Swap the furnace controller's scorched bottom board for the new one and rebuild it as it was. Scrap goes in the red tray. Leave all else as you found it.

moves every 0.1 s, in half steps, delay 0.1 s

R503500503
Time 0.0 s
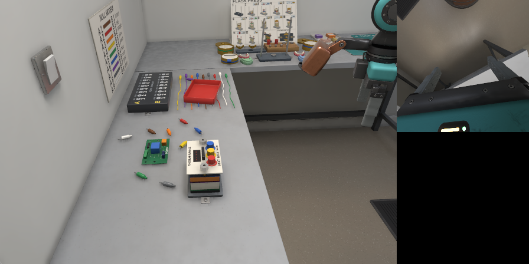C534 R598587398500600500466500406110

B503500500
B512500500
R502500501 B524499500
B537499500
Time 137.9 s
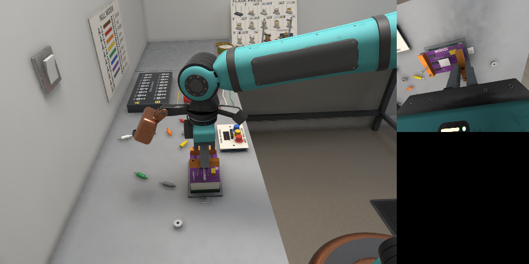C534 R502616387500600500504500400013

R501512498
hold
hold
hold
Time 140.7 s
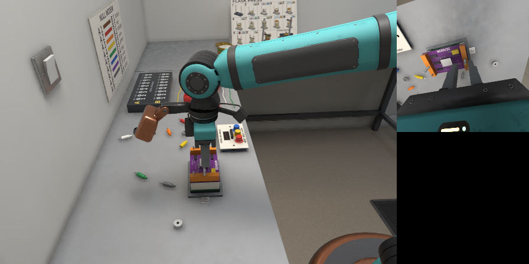C534 R503613390500600500504500400025

R555460616
R561488629
R562512633
R562528633502500501540
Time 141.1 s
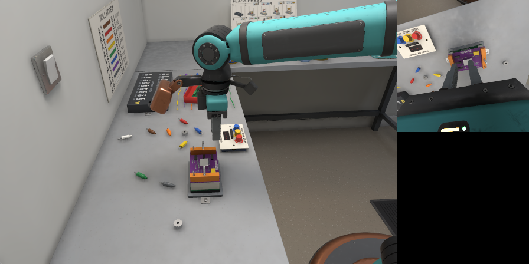C534 R512607410500600499504499400025

R561540632502500501540
R561550629503500500540
R559558628501500498537
R557566621
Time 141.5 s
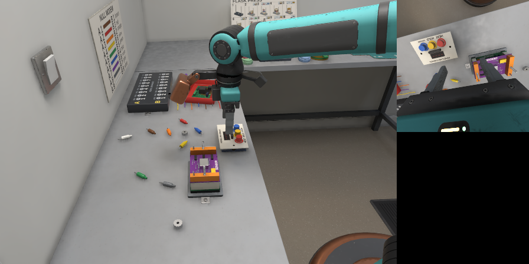C534 R521614430500600499504499400096

R554572615
R545572597
R535570573
R522554545
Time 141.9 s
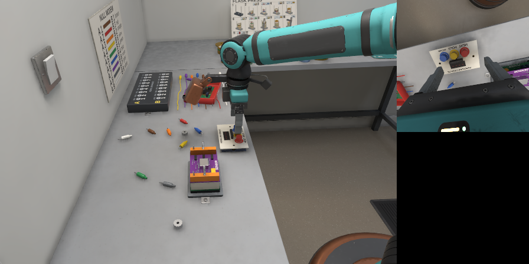C534 R528623445500600499503499400096

R513532522
R506514508
hold
hold
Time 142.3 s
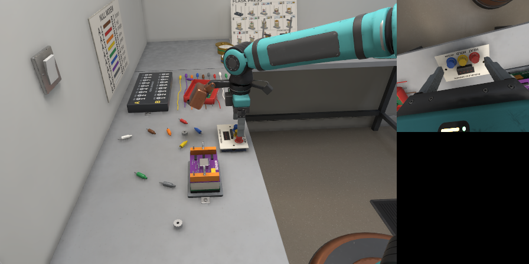C534 R530629449500600500504500400096

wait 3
R500498497
hold
hold
R501514498
R501528498
R501542498
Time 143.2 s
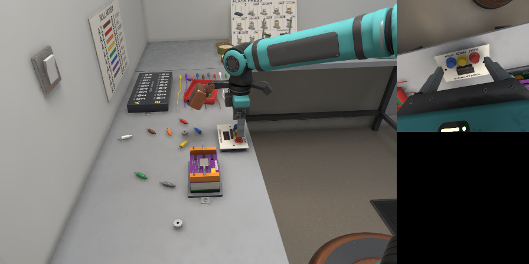C534 R529630449500600500504500400096

R501540498
R501530498
hold
R501504498
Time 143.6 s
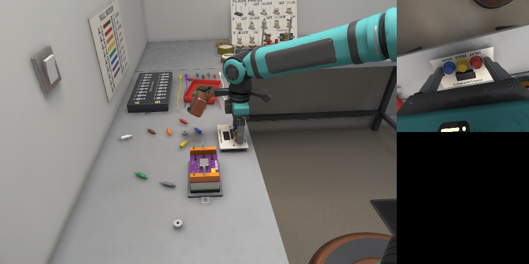C534 R529637449500600500504500400096

hold
hold
R501498498502500501485
hold
hold
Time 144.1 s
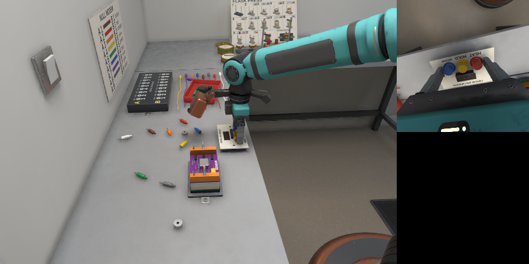C534 R530637449500600500504500400083

R501498498500500500500
R501494498500500500490
R501476498
R500452497
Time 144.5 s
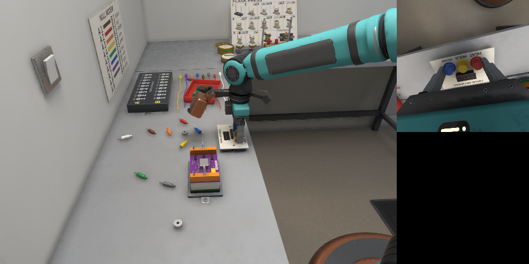C534 R530636449500600500504500400083

R498420490
R493398478
R481392455
R468398433
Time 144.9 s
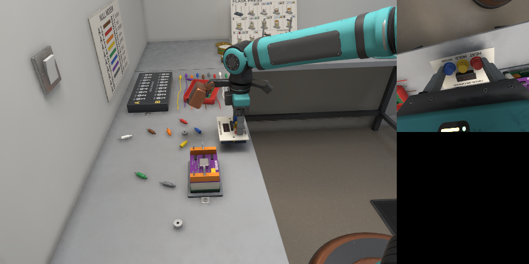C534 R529623447500600500504500400083

R458412411
R451426397
R446442388
R443454382
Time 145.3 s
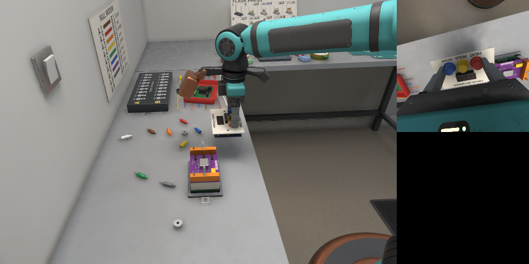C534 R522612435500600500504500400083

R443466379
R443476377
R444490381
R448504386
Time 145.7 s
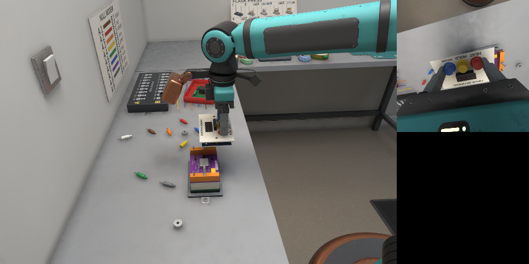C534 R512607414500600501504501400083

R458518411
R471528435
R485524463
hold
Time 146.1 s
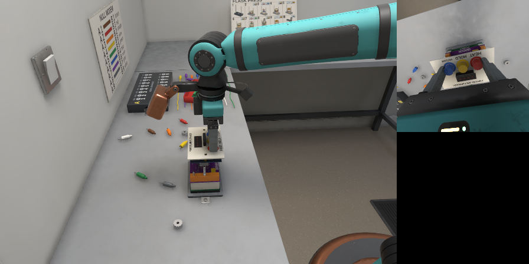C534 R507610403500600500504500400083

hold
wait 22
R500498500
R500500500
R500504500
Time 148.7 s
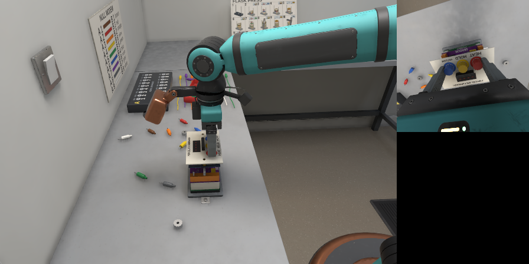C534 R506612401500600500504500400083

R501508498
R501512498
R501512498
R503514500
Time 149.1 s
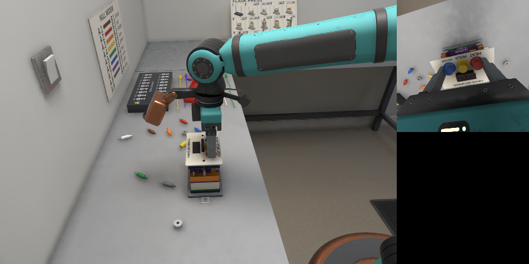C534 R506613401500600500503500400083

R503514500
R501516498
R501512498
R501512498
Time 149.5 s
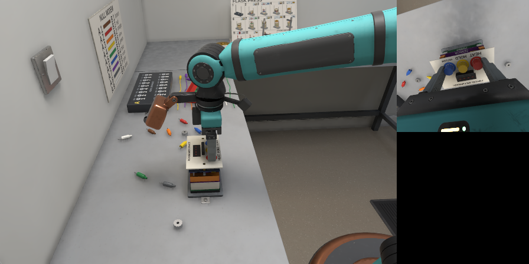C534 R506616401500600500503500400083

R501512498
R501512498
R501512498
R501512498
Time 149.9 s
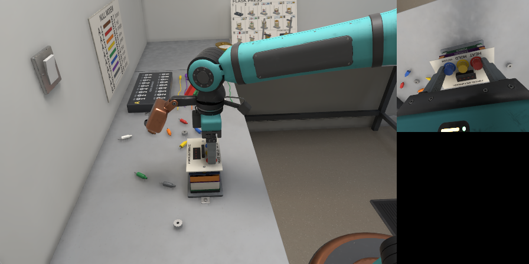C534 R506618401500600500503500400083

hold
R501504498
hold
hold
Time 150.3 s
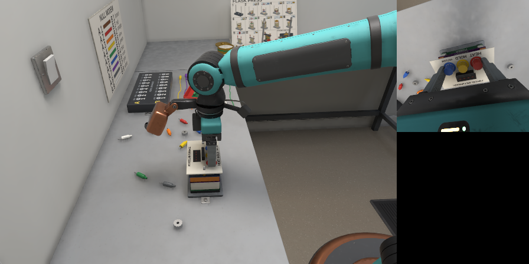C534 R506620401500600500503500400083

hold
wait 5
R501498498500498500513
hold
hold
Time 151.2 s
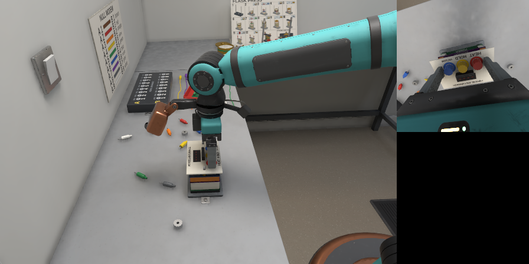C534 R506620401500600500504500400096

hold
R502484501
R502462501
R496444489500496500500
R488438471500488500500
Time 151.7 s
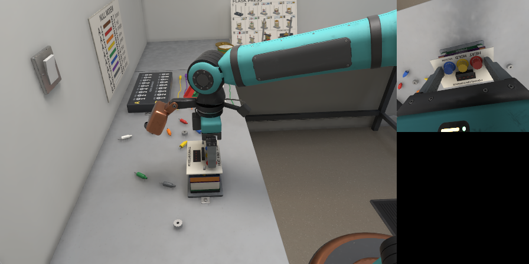C534 R506618401500600500504500400096

R473450440500478500500
R455474408500468500500
R445500384500460500500
R438524373500456500500
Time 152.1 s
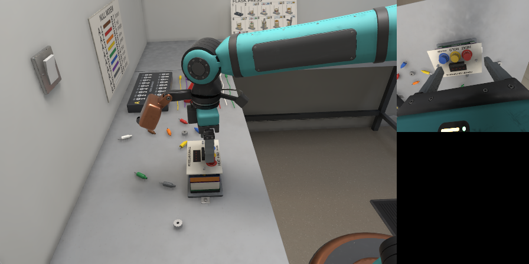C534 R502611395500600500513500401096

R438542370500456500460
R440558374500456500460
R445576384499456502460
R451594397499456502466
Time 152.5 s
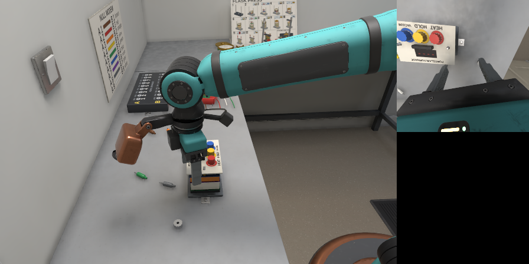C534 R492616375500600501536501407062

R464598422499460502500
R476590448497466500500
R489568472497476500500
R496540489
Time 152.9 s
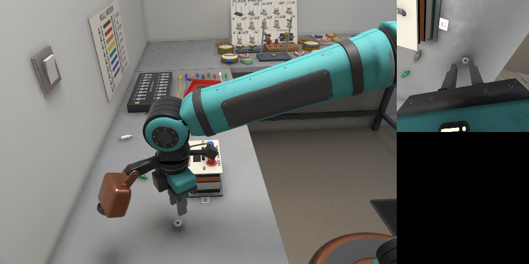C534 R485630361500600501556501417028

hold
hold
hold
hold
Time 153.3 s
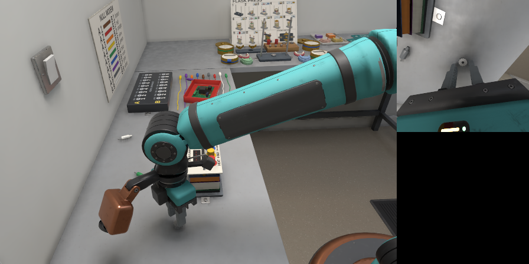C534 R485635360500600500560500420028

hold
hold
R503498503
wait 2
R503510503
R503522500
R504532501
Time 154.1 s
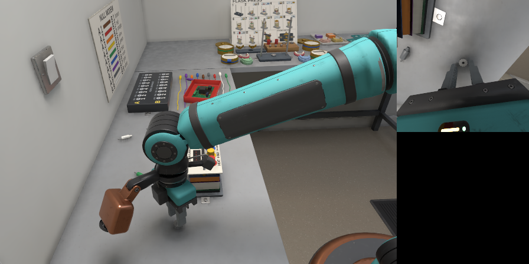C534 R485635360500600500560500420028

R503532500
R503524500
hold
R502504501
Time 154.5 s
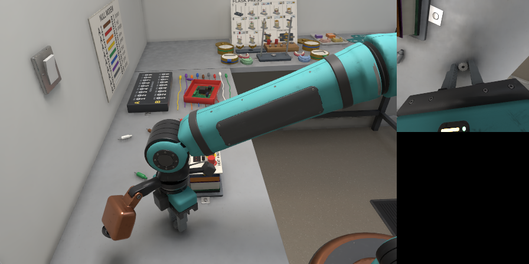C534 R485641360500600500560500420028

hold
hold
R502498501502500501489
hold
hold
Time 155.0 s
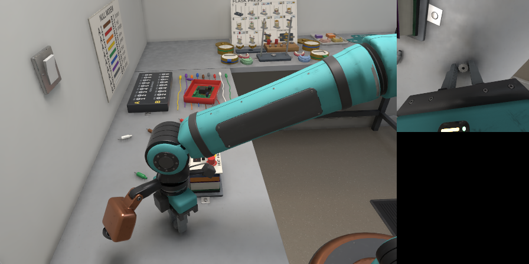C534 R485641360500600500560500420021

R503498500500500500500
R503486500500496500500
R504464501500492500494
R506434508500482500500
